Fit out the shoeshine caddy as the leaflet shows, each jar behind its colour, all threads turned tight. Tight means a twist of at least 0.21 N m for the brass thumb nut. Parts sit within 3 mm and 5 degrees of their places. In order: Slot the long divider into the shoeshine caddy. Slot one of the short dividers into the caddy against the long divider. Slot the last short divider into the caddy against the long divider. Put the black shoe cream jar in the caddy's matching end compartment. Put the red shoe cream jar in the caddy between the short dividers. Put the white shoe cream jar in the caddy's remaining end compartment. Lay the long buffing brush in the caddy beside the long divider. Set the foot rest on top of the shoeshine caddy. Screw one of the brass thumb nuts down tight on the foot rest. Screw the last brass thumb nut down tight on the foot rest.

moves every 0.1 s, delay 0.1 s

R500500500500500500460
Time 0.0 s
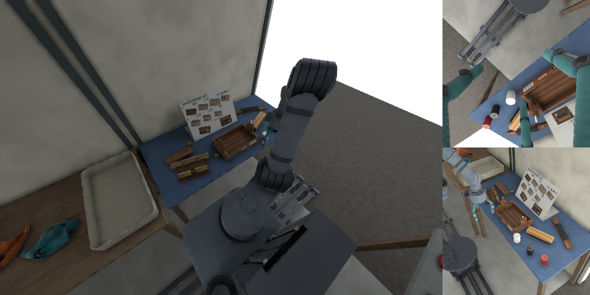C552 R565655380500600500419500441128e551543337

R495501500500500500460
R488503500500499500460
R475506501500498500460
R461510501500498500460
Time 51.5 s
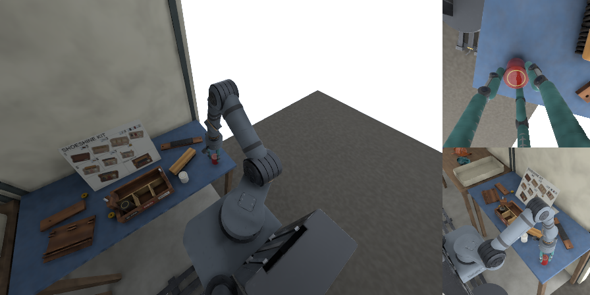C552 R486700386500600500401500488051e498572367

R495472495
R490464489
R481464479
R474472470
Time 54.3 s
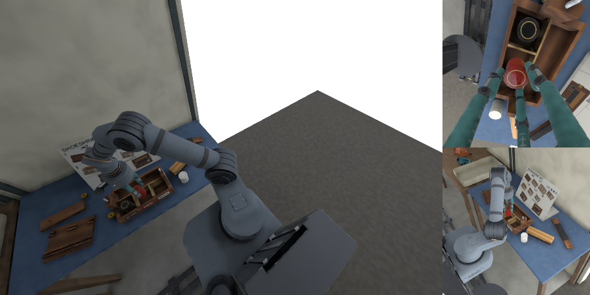C552 R389679321500600500401500488051e435570318

R500506500
R500513500
R500522500
R499527500
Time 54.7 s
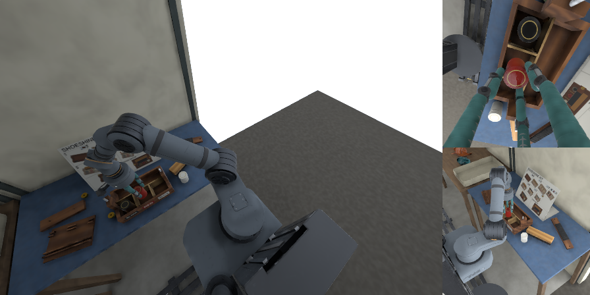C552 R389683321500600500401500488051e435571318

R500528500
R500523500
R500517500
R500512500
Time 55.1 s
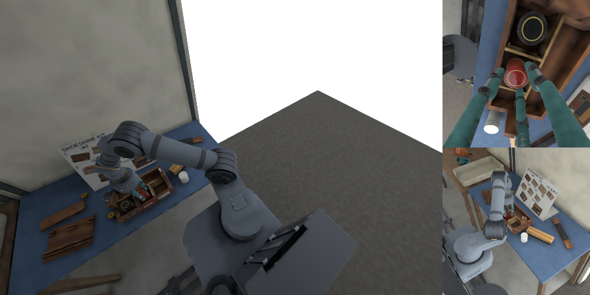C552 R389694321500600500401500488051e431578319

R500506500
hold
hold
R500500500
R499501500
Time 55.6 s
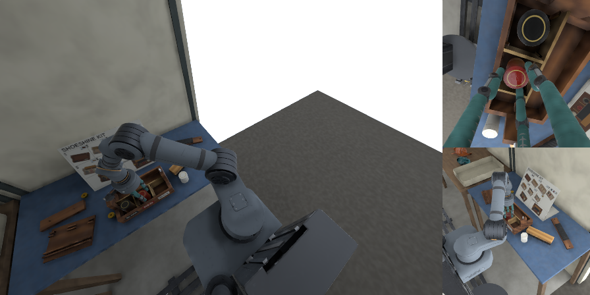C552 R388696321500600500401500488051e430580319

R499502500
R500502500
hold
R500500500500500500510
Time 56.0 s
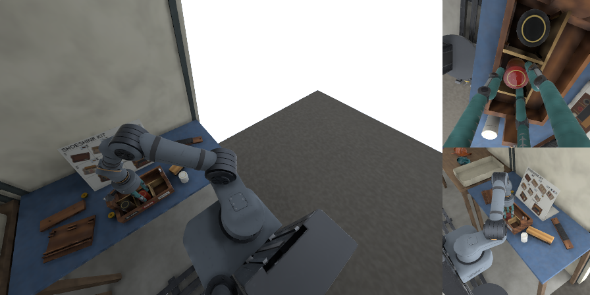C552 R388697321500600500401500488051e430581319

R500500500500500500507
hold
hold
hold
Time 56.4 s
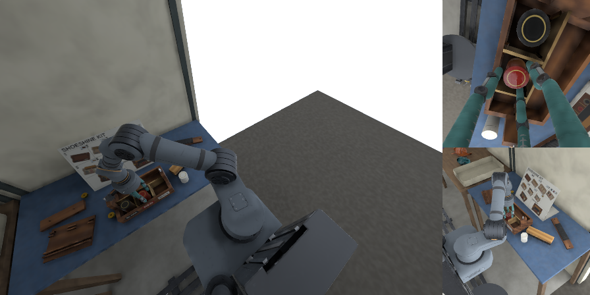C552 R388697321500600500401500488058e429581319

hold
R500493500
R502485501e507491501
R511477502500501500500e515482502
R522473505500501500526e522475504
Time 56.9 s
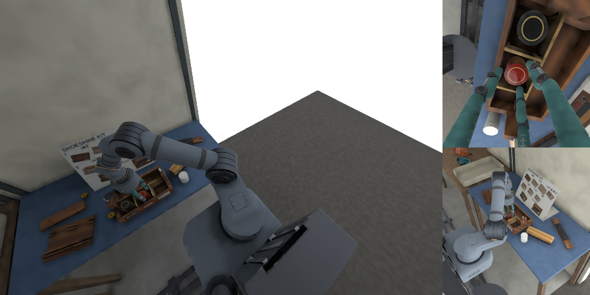C552 R389693321500600500401500488058e431579319

R537481508500502500500e530475507
R548493511500502499500e532479509
R553500512500503499500e533485510
R553501513500503499500e533485510
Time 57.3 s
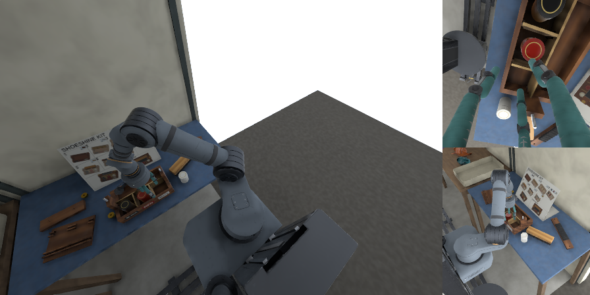C552 R405686325500600500400500491074e443569321

R552500519500503499500
R548500526499503499500
R540499535
R534500542500502499500
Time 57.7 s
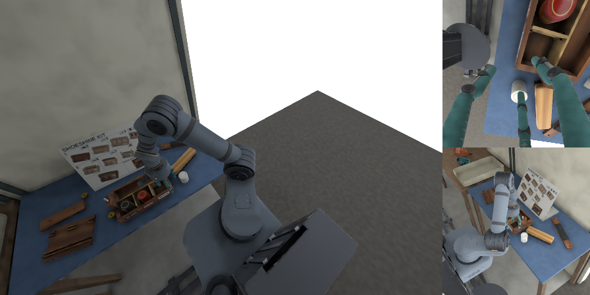C552 R427686334500600500400500495084e457563328

R529503544500503499500
R522507539
R513511526
R505513511501501500500
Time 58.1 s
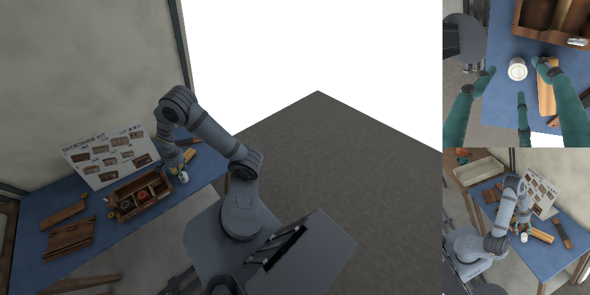C552 R438688351500600499400500498084e465563339

R500509502501501500500
R500503499
hold
hold
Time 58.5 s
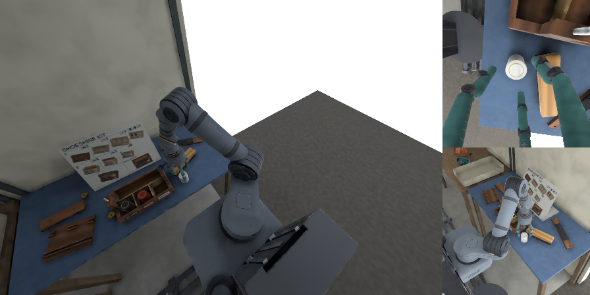C552 R439691353500600500400500499084e465566342

R500504500
R499509500
R499515500
R500518499
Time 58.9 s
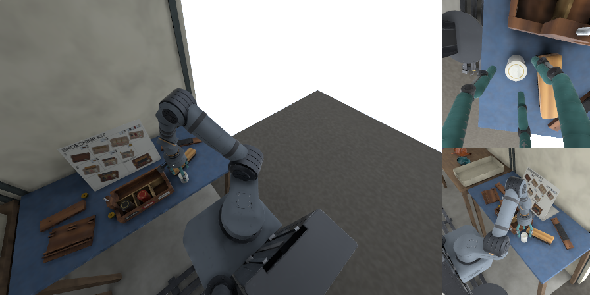C552 R438694353500600500400500499084e464567342

R500516500
R500511500500500500460
R500506500
hold
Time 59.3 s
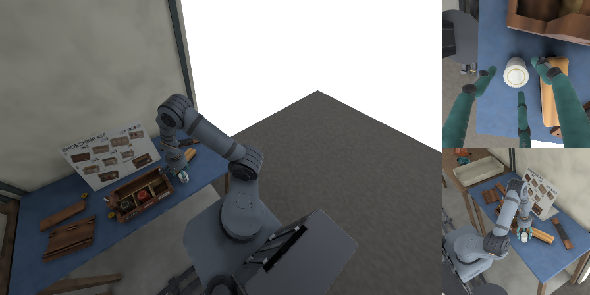C552 R438700352500600500400500499080e461572343

hold
R500500500
hold
hold
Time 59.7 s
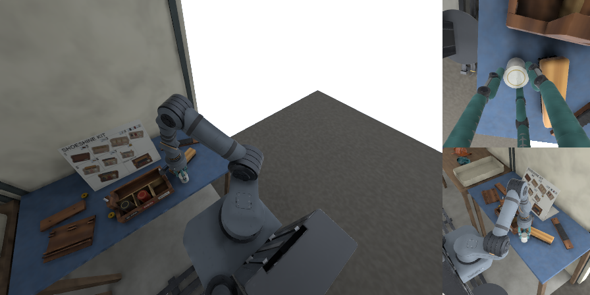C552 R438700352500600500400500499051e460572343

R500493500
R500484500
R500471500500500500504
R499460499
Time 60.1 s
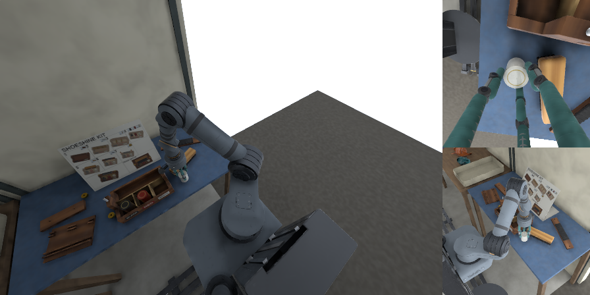C552 R439696352500600500400500499050e462570342

R497455498
R493454496
R487458492500503500500
R480461488500507500500
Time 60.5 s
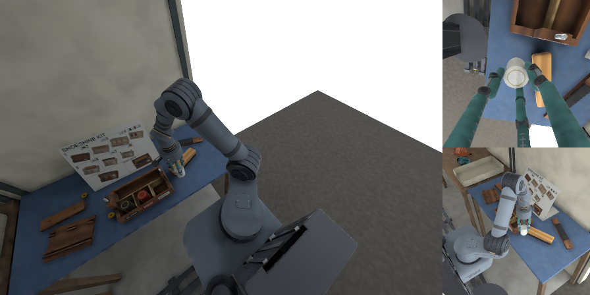C552 R436677351500600500400500500051e469557338

R472467484500512499500
R465473481500517499500
R461481478500519500500e482501486
R459489476500518500500e478508487
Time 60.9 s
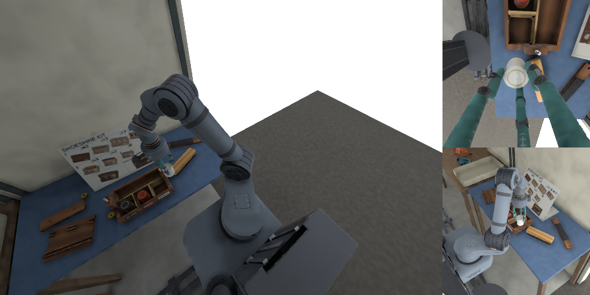C552 R424663344501600500402501520051e468552332

R462504477500515500500e472513489
R466518481500512501500
R477531488500506501500
R487537493
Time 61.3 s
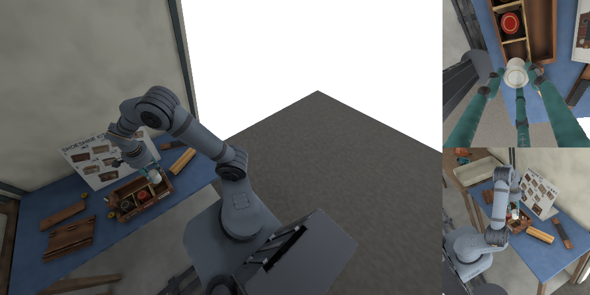C552 R409667335501600500408501539051e456557327

R496532498
R499521500
R501510500500500501500
hold
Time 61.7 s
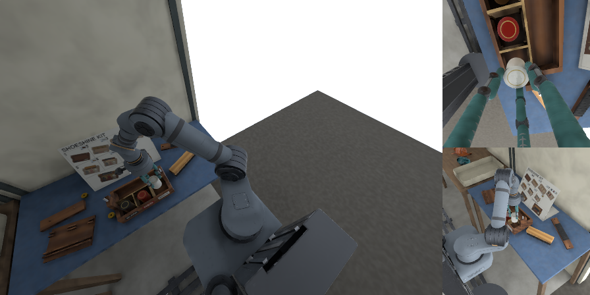C552 R406679334501600500408501540051e449564327

hold
hold
R500505501
R500512501
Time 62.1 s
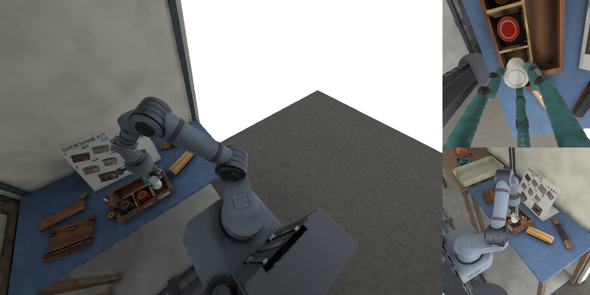C552 R407679334500600500408500540051e449565327

R500522500
R500527500
R500527500
R499522501
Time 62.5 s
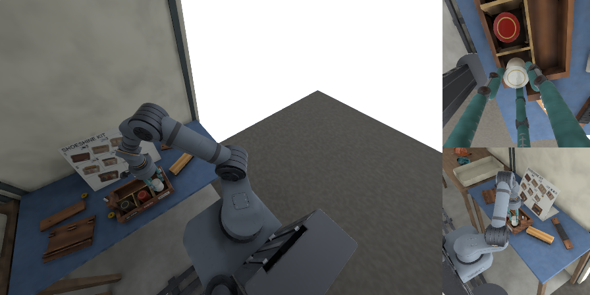C552 R407689334501600500408500540051e445570328

R499516501
R500511500
R501506499
hold
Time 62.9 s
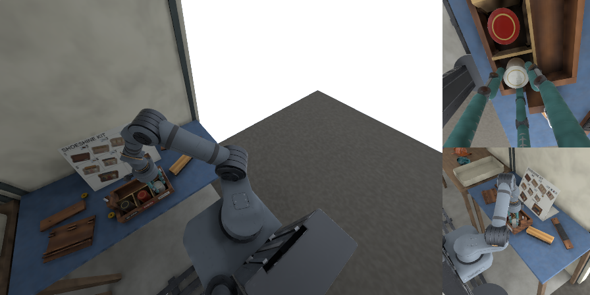C552 R407696334500600500408500540051e442575328

hold
hold
R499500500
R499501500
R500502500
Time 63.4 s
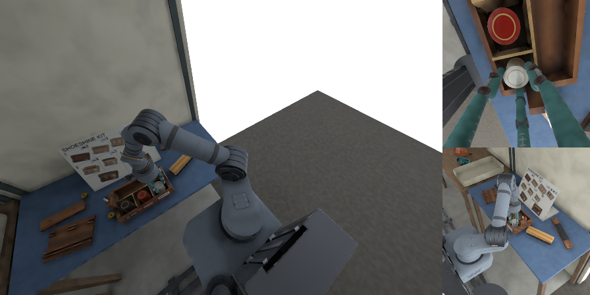C552 R406696334500600500408500540051e442575328

R500502500
hold
R500500500500500500510
R500500500500500500507
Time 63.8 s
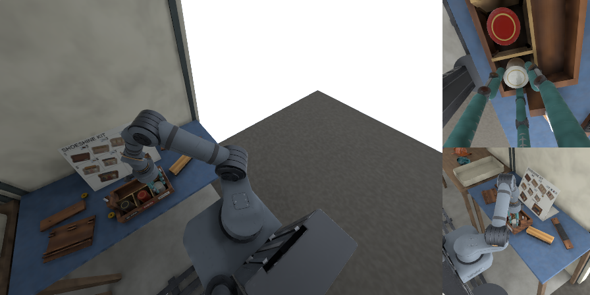C552 R406697334500600500408500540051e442576328

hold
hold
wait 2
R500493500
R502486500
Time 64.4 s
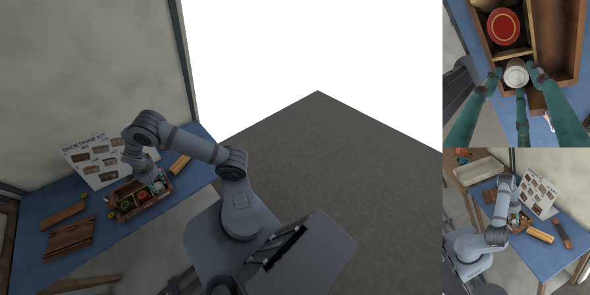C552 R406697334500600500408500540058e442576328

R508478501500496500500
R518475502500490500540
R530484503500479500500
R540497505500470500500
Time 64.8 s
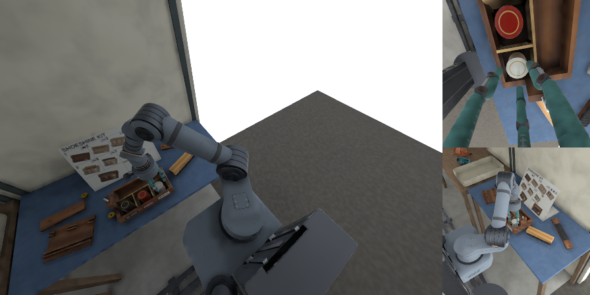C552 R410688335500600500406500533058e448569328

R544504506500466499500
R544506507500465499500
R541506513500465499500
R536506521499465499500
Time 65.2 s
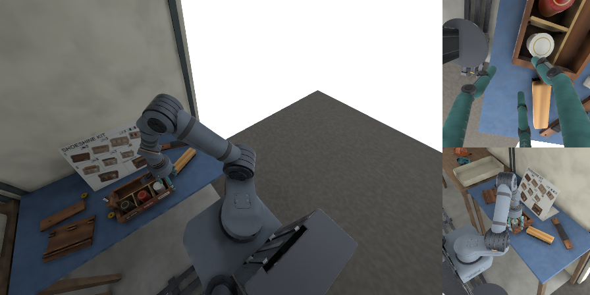C552 R428688337500600501401500486088e458564330

R526506531499465499500
R516507539500465500500
R504506543500465500500
R497505544500465499500
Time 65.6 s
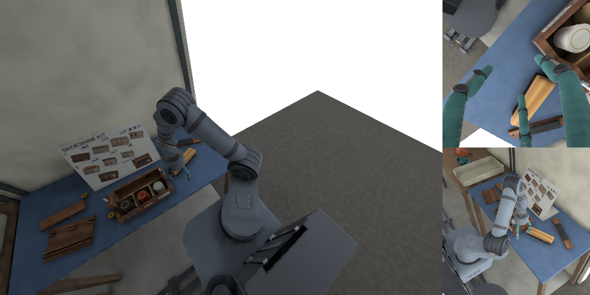C552 R439691349499600500421499439098e464564340

R492504544501465499500
R491504544501464500500
R492504541501466500500
R493503537501470501500
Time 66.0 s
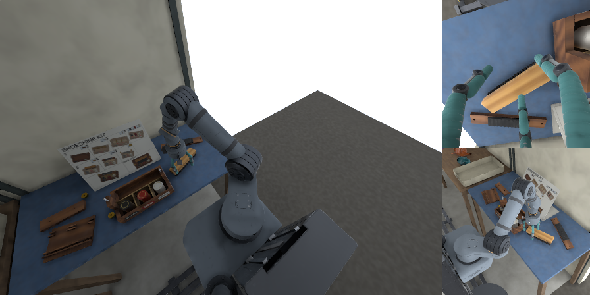C552 R437693368500600499462499407098e464570351

R494502528501478501500
R496502518501486500500
R498501507501493500500
hold
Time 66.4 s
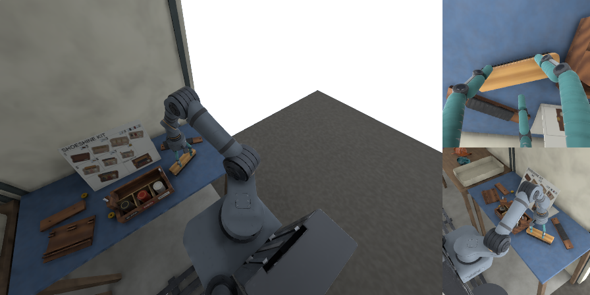C552 R434694380500600499495499400098e464575358

hold
hold
R501507500
R503514500500501500500
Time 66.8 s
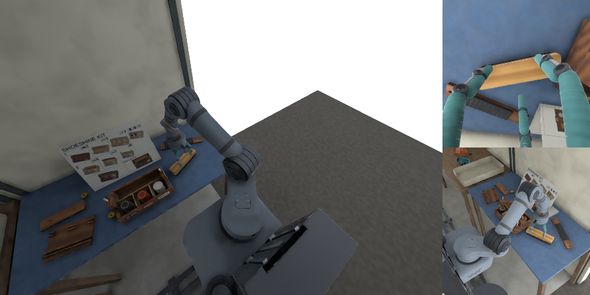C552 R434694381500600500497500400098e464575358

R502517500
R501515500500500500472
R500510500
hold
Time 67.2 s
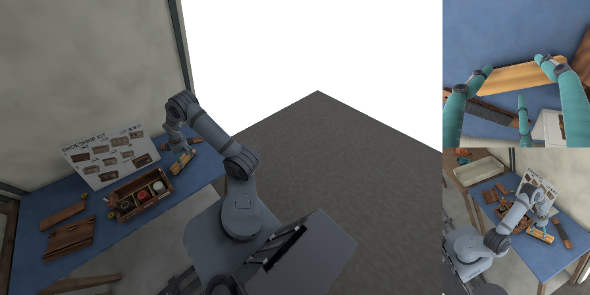C552 R435701381500600500497500400098e462579359

hold
hold
hold
hold
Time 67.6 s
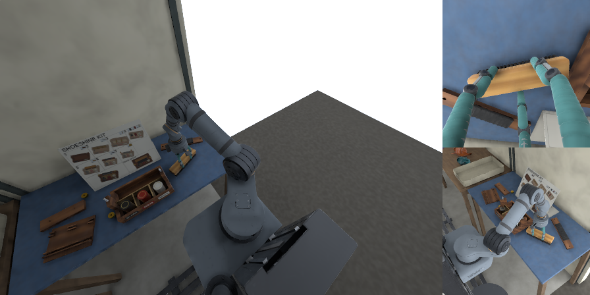C552 R435701381500600500497500400079e462580360

hold
R500494500
R500485500
R500472500
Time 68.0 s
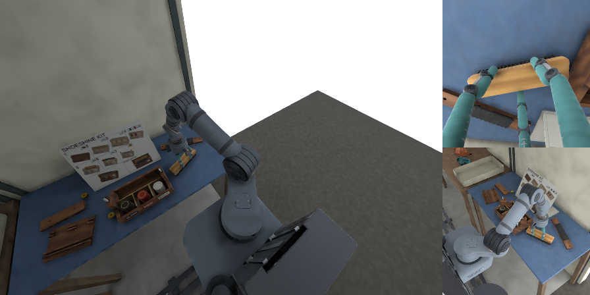C552 R435701381500600500497500400079e463579359

R500462499e513475490
R500456499e515474489
R500455499
R498456497
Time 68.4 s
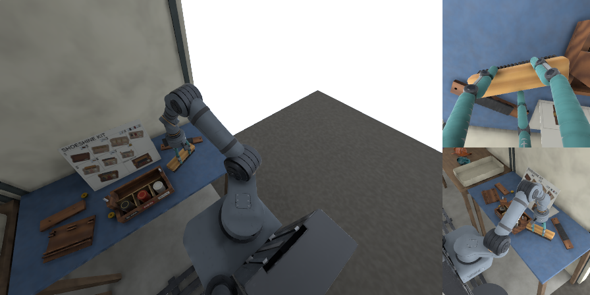C552 R435686380500600500497500400079e467569356

R495457492500501500500
R491460484500502500500
R486464475500503500500
R481472466500505499500
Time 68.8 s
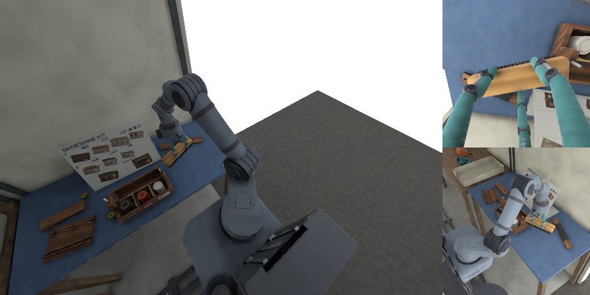C552 R433668377499600500495500400079e472558349

R476480460500507499500
R471486458499508500500
R467489459499508500500
R463491463500508500500
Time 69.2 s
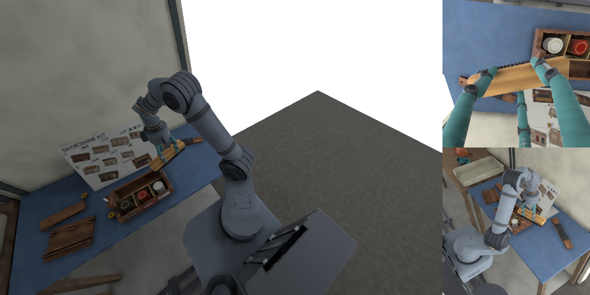C552 R423658361500600501486501401079e468553339

R459491468500508500500
R455491473499508500500
R453492479500508501500
R450494482500508501500
